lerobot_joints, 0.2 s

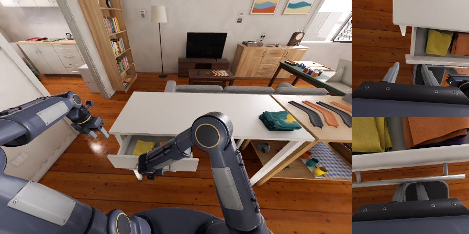R joints -43 58 16 104 -59 45 102, 335 137 751, 24 1 -97, 1 -100 0, 26. L joints 30 9 9 90 -14 71 -18, 417 409 961, 10 -9 -99, 0 -100 9, 56. Torso joints 406. Base. Camera 56 6 1427, 75 4 -66, 5 -100 0
{"right_j1.pos": -42.8, "right_j2.pos": 57.7, "right_j3.pos": 16.3, "right_j4.pos": 103.8, "right_j5.pos": -58.6, "right_j6.pos": 44.5, "right_j7.pos": 101.7, "right_grip.pos": 24, "left_j1.pos": 30.0, "left_j2.pos": 8.6, "left_j3.pos": 9.2, "left_j4.pos": 89.7, "left_j5.pos": -14.0, "left_j6.pos": 71.2, "left_j7.pos": -18.4, "left_grip.pos": 51, "t1.pos": 405.9, "forward.pos": 0.0, "left.pos": 0.0, "turn_left.pos": 0.0}

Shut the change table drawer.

{"right_j1.pos": -43.6, "right_j2.pos": 58.2, "right_j3.pos": 13.9, "right_j4.pos": 102.6, "right_j5.pos": -61.3, "right_j6.pos": 43.8, "right_j7.pos": 102.5, "right_grip.pos": 24, "left_j1.pos": 30.0, "left_j2.pos": 8.6, "left_j3.pos": 9.2, "left_j4.pos": 89.6, "left_j5.pos": -14.0, "left_j6.pos": 71.3, "left_j7.pos": -18.4, "left_grip.pos": 51, "t1.pos": 405.8, "forward.pos": 0.1, "left.pos": 0.0, "turn_left.pos": 0.0}
